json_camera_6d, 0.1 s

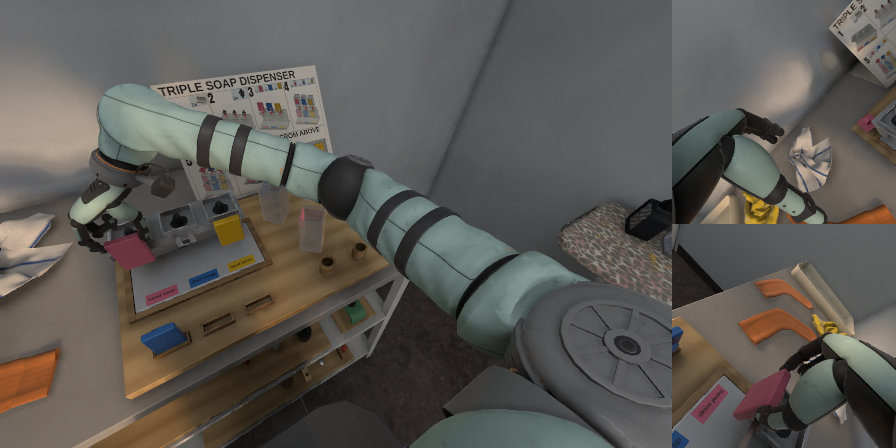R -341 27 426, -7 67 74, -85 35 -39, 28, tips 13 12 104, 13 67 105, 5 38 53. L -458 -52 180, -7 67 74, 51 66 -55, 81, tips 13 10 103, 18 -89 104, 3 -90 105. Base. Head -31 41. Camera 1369, 7 -67 -74
{"right": {"position": [-0.341, 0.027, 0.426], "rotation": [0.518, 0.658, -0.547, -0.853, 0.347, -0.391], "gripper": 0.028, "thumb": [0.013, 0.012, 0.104], "index": [0.013, 0.067, 0.105], "middle": [0.005, 0.038, 0.053]}, "left": {"position": [-0.458, -0.052, 0.180], "rotation": [0.857, -0.340, 0.388, 0.511, 0.657, -0.554], "gripper": 0.081, "thumb": [0.013, 0.010, 0.103], "index": [0.018, -0.089, 0.104], "middle": [0.003, -0.090, 0.105]}, "base": [0.000, 0.000, 0.000], "head": [-0.541, 0.724]}

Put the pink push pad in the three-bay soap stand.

{"right": {"position": [-0.342, 0.029, 0.432], "rotation": [0.517, 0.666, -0.538, -0.852, 0.342, -0.396], "gripper": 0.013, "thumb": [0.014, 0.029, 0.101], "index": [0.014, 0.050, 0.102], "middle": [0.005, 0.037, 0.053]}, "left": {"position": [-0.458, -0.052, 0.180], "rotation": [0.857, -0.339, 0.389, 0.511, 0.657, -0.553], "gripper": 0.081, "thumb": [0.013, 0.010, 0.103], "index": [0.018, -0.089, 0.104], "middle": [0.003, -0.090, 0.105]}, "base": [0.000, 0.000, 0.000], "head": [-0.541, 0.723]}
